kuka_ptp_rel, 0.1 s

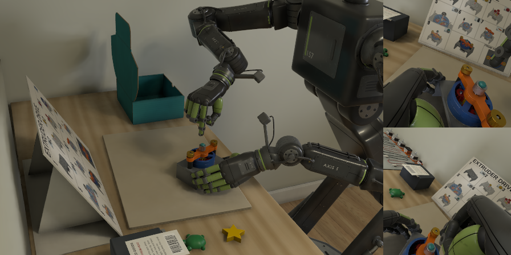R joints 75 35 -96 125 19 -59 80, 438 17 953, 23 25 -94, 82 48 33, 0, tips 26 49 82, 17 54 126, 6 44 80, -10 40 71, -22 39 64. L joints -13 11 -22 120 -4 -39 79, 423 49 849, 41 -74 -54, -88 -48 -1, 96, tips 16 15 121, 22 -112 121, 5 -111 124, -12 -103 123, -28 -104 103. Torso joints 444. Base. Camera 826 994 1529, -30 -83 -48, -95 32 5

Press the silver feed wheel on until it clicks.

R: PTP_REL {A1 -0.09, A2 0.00, A3 -0.01, A4 0.03, A5 -0.11, A6 -0.03, A7 0.02}
R: SET_middle({middle_x 0.0, middle_y 0.1, middle_z -2.3})
R: SET_ring({ring_x -0.7, ring_y 0.5, ring_z -1.5})
